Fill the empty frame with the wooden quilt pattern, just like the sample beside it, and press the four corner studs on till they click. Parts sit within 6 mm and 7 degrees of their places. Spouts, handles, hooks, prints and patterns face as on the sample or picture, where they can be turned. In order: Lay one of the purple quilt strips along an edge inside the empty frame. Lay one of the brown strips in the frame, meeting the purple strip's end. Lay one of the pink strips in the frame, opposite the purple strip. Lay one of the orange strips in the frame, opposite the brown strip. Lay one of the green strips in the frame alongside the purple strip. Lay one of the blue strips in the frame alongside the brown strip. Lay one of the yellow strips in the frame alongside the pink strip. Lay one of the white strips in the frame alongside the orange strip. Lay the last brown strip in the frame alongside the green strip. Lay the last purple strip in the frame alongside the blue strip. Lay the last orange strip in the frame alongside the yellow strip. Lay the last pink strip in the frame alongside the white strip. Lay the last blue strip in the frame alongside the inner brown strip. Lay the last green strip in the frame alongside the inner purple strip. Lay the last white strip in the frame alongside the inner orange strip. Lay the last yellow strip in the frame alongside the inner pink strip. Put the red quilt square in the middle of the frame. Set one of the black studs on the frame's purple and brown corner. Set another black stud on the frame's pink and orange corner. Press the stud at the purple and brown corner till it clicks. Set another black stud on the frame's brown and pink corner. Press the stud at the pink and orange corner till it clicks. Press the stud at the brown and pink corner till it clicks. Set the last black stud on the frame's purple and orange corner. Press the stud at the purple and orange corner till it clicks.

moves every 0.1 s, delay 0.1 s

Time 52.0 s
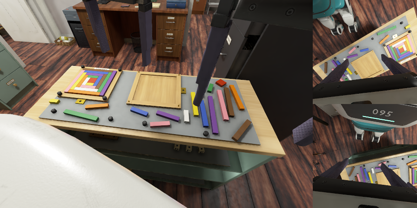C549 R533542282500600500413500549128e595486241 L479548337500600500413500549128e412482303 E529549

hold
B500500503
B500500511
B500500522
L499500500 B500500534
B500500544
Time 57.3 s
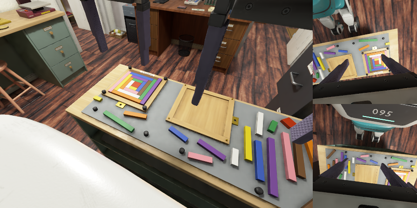C549 R531542284500600500410500544128e594486246 L474548336500600500410500544128e408481299 E526550

E406519
E417517
E446511
hold
hold
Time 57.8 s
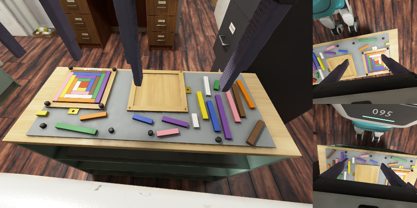C554 R508540293500600500400500505128e582485283 L435546318500600500400500505128e390480258 E503555

hold
hold
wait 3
L498500500
L494499500501498500500
L489498499501496500500
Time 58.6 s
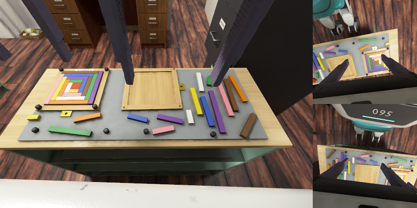C554 R507540293500600500400500503128e581485285 L433546317500600500400500503128e388480255 E502555

L483498498501495500500
L478498498502494500500e490504485
L473499497502492499500e489505481
L469499495502490499500e486508480
L467501493502490498500e484512478
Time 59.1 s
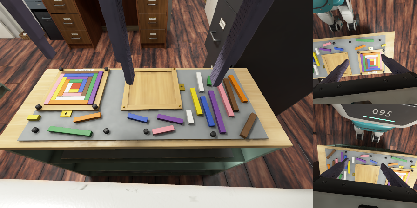C554 R507540293500600500400500503128e581485285 L421545316501600504401502490128e382484247 E502555

L466504491502489498500e483515477
L466507489501489497500e482519477
L467511488500489496500e482523478
L470515487500489495500e482527479
L475519487500490495500e482531482
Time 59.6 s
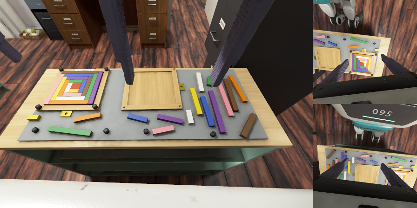C554 R507540293500600500400500503128e581485285 L403549310507600507405509470128e372496234 E502555

L481523488499492494500e483534486
L488527490498494494500e485537490
L495530493498496494500e488537496
L503531496497498493500e490537502
L510530499497500494500e492538509
